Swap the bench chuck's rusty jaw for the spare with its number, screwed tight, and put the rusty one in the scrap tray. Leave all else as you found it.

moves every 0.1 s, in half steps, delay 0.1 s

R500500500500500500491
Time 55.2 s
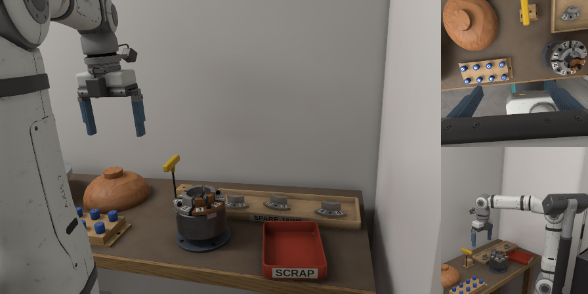C519 R440550430500600501595501469110e446490338

R505502506500492500500
R511508518500480500500
R522516537500458500500
R533526555500430500500
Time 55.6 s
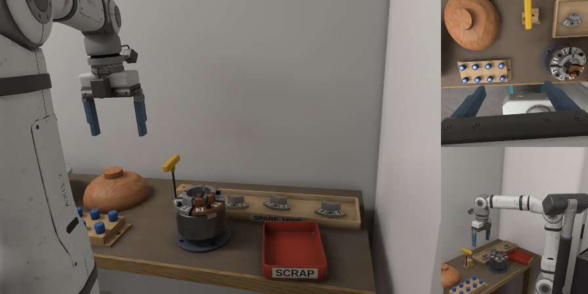C519 R442551432500600501598501479101e446490339

R540530566500410500500
R540530566500400500500
R537526564500398500500
R535526562500396500500
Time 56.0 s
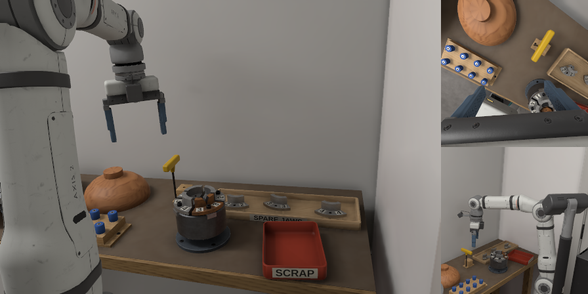C519 R450558447499600500587501550101e447492355

R539528565500398500500
R540530566500402500500
R536526558501420498500
R526520542501446498500
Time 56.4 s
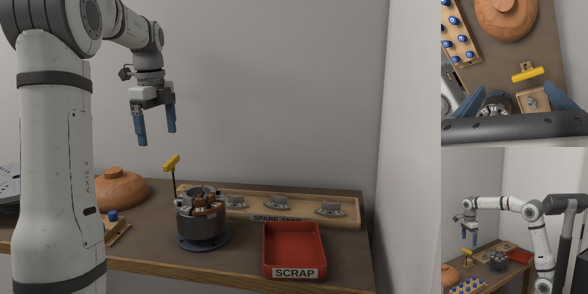C519 R457563459499600499542501591101e449495366

R515510524500472500500
R506504509500490500500
hold
hold
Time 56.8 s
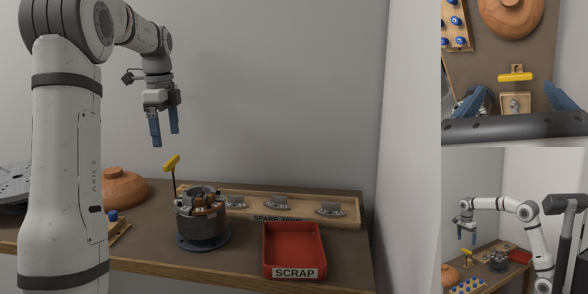C519 R460565463500600499524501597101e450497373

hold
R500502500
R503516500
R506536502
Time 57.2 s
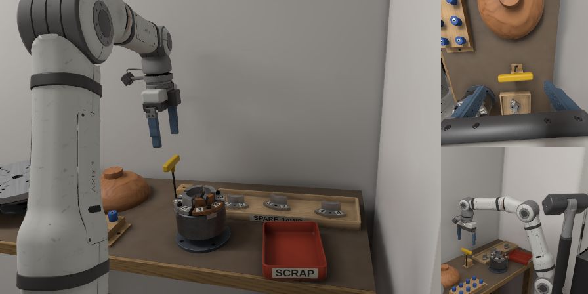C519 R460565463500600500525500597101e450497373

R508564503
R506584502500498500500
R503574500
R501550498
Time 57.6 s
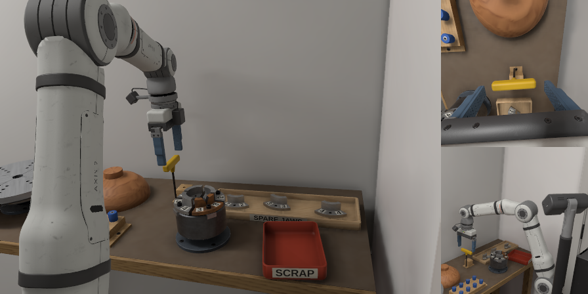C519 R461579464500600499524501597101e451498375

R501524498
hold
hold
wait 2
R498500499500500500460
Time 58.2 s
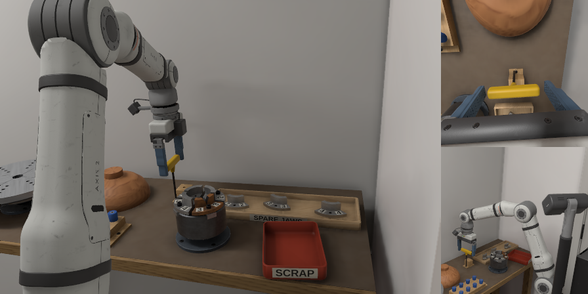C519 R462584464500600500524500597101e451499377

R498500499500500500460
R500500500500500500460
R500500500500500500460
R500500500500500500460
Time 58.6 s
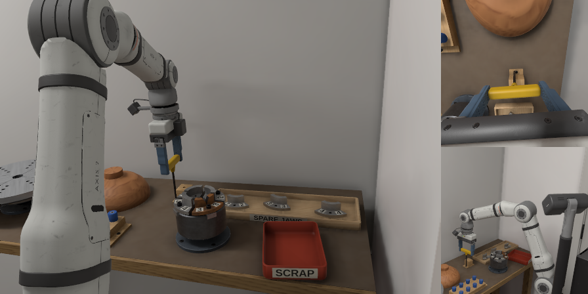C519 R461584464500600500524500597082e451499376

R500500500500500500490
R500498500500500500490
R500486500500500500490
R500468500
R500444500
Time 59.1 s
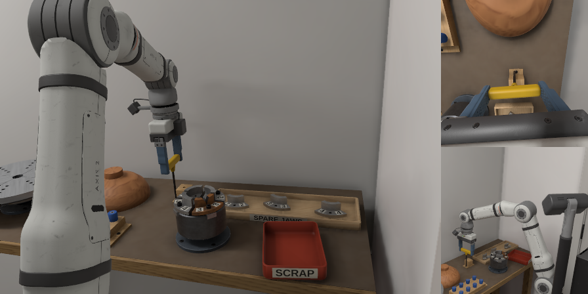C519 R461583464500600500524500597081e451499376

R500428500
R498434499
R498454499
R499478502
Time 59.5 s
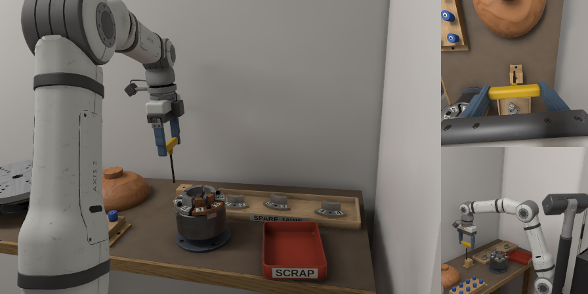C519 R461569464500600500524500597081e451497373

hold
hold
hold
R501490498500514500500
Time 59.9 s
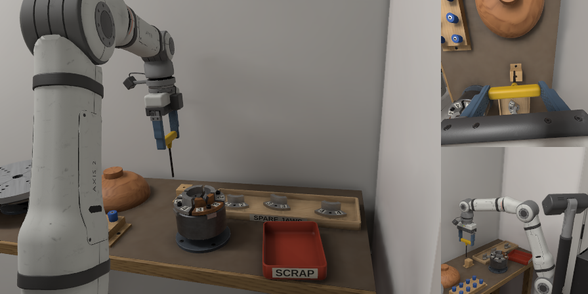C519 R461568464500600500524500597081e451497373

R502476494500534500500
R508464483500560500500
R515458471501582498500
R519462462501598498500
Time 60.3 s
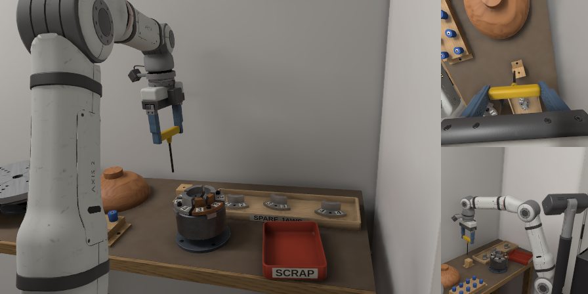C519 R463562461500600500559500581081e451496370

R519472459500602500500
R520480460500604500500
R522484459500604500500
R520486457500604500500
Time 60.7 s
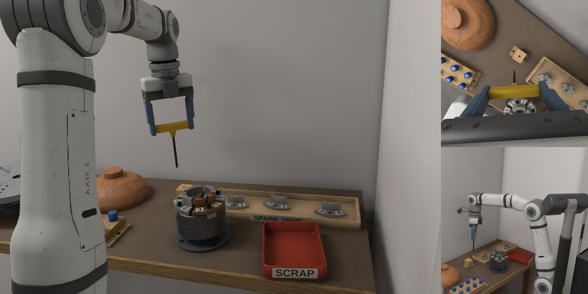C519 R467557454500600500596500528081e451494364

R519488459498604499500
R519492462498606499500
R519494462498606499500
R519494462501604498500
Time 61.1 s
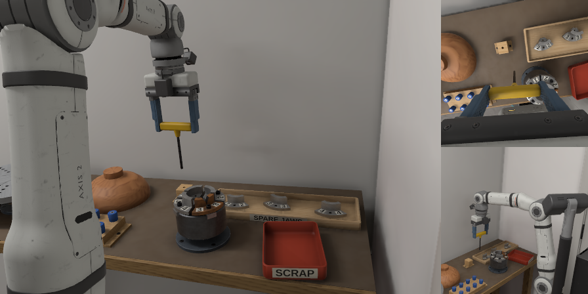C519 R471555444500600500585500447081e451492355

R519494462501604498500
R519496462500604500500
R519496462500604500500
R518496463498604499500
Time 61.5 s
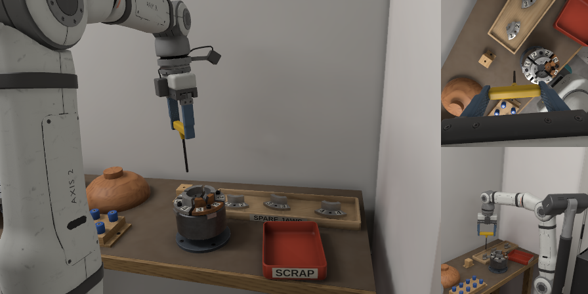C519 R475554436500600500526500404081e450491348

R518496461498606499500
R520498460501606498500
R520500460501604498500
R519498459498604499500
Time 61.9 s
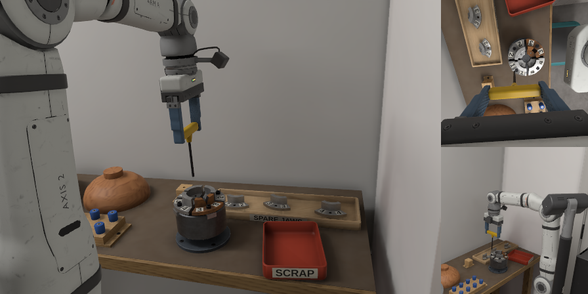C519 R479554429500600500461500408081e449490343

R520500457498604499500
R522500454501604498500
R524500453501604498500
R525500451500602500500
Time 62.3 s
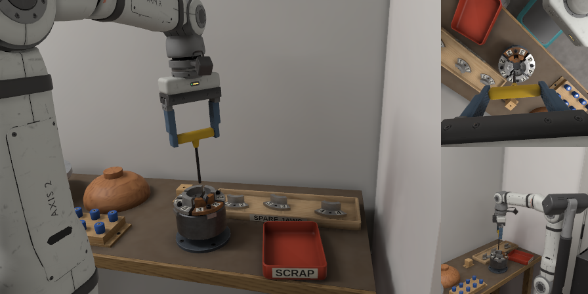C519 R483554420500600500409500459081e447490337

R525502451498596499500
R520504457498574499500
R513502470498548499500
R507502485500522500500
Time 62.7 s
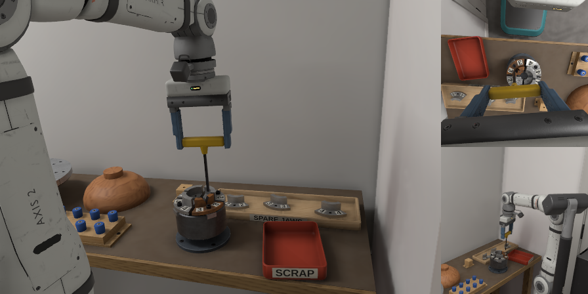C519 R487555410500600500402500521081e444490330

R504500495500508500500
hold
hold
R494510501
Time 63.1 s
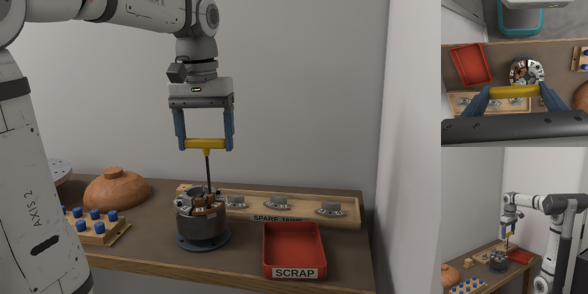C519 R488555410500600500403500524081e443490330

R490520500
R493526500
R497526500
R500518500
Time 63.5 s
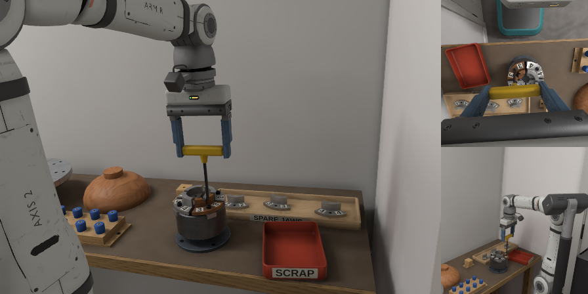C519 R487559410500600500403500524081e443490329

R500512500
R498506499
R500504500500498500500
R500502500500484500500
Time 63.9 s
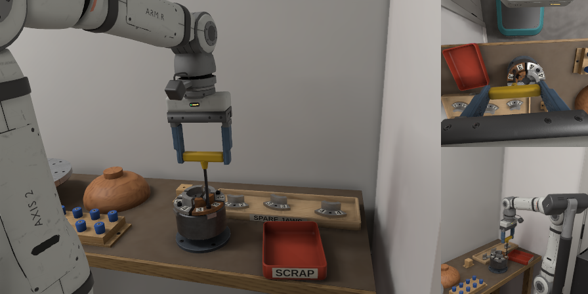C519 R487562410500600500403500524081e443490330

R500500500500470500500
R499500502502462501500
R499500502502460501500
R499500502502460501500
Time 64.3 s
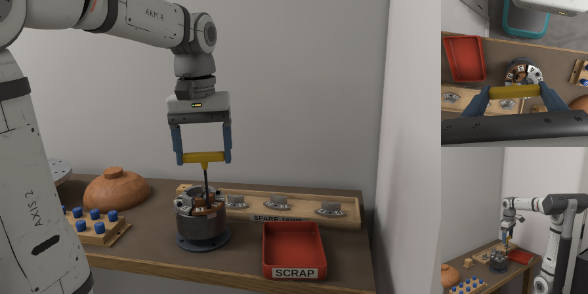C519 R487562410500600500400500503081e443490330

R499500502500460500500
R499500502502460501500
R499500502502460501500
R499500502502460501500
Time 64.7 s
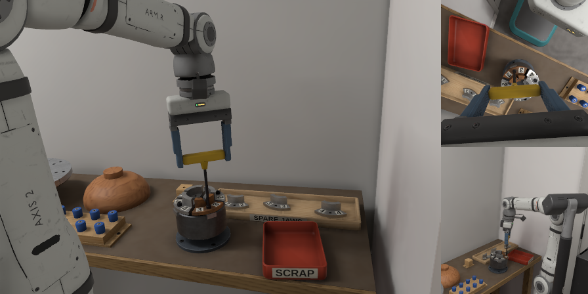C519 R486562410500600500404500471081e444490330

R498500503502460501500
R499500502502460501500
R499500502502460501500
R499500502502462501500
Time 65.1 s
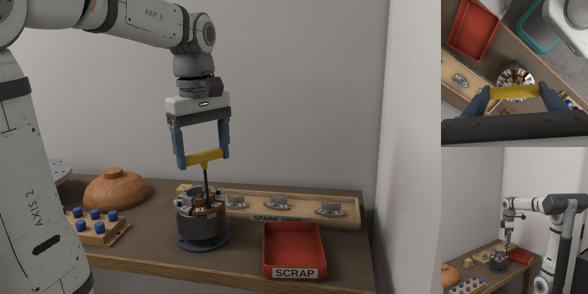C519 R486562410501600499417500444081e444490330

R498500503502462501500
R498502503502460501500
R498502503502462501500
R499502502503476502500
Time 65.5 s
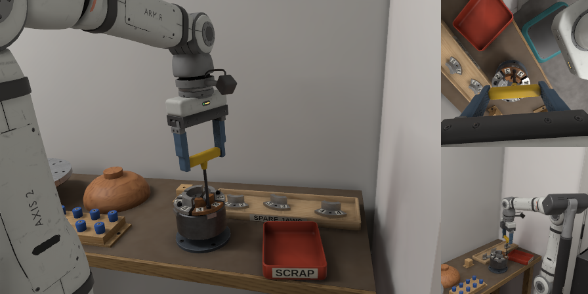C519 R486562410501600499435500424081e444490330

R499502502
hold
R498502503
R498502503502496501500
R500500500500478503500
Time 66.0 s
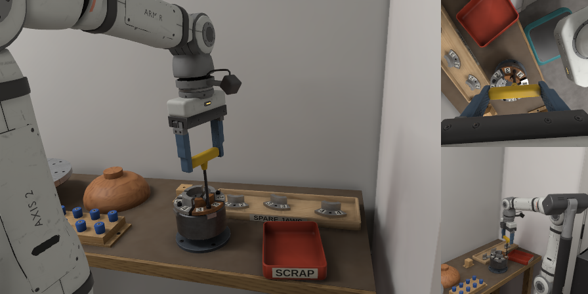C519 R486562410501600499439500421081e444490330

R501500498500454503500
R500500497500422503500
R500500497502398501500
R500500497500386503500
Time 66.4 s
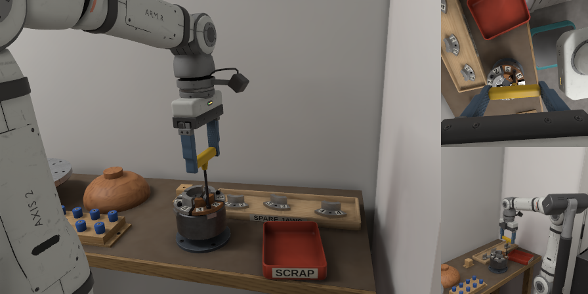C519 R486562409500600500467500406081e443490329

R500500497499384502500
R498500499499382502500
R498500499499382502500
R501500498499382502500
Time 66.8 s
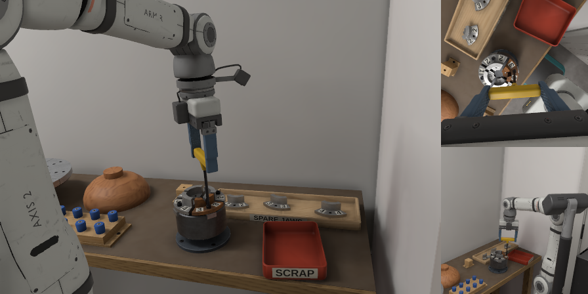C519 R486562409500600501547500412081e443490329

R501500498499382502500
R501500498499382502500
R501500498499384502500
R501500498499384502500
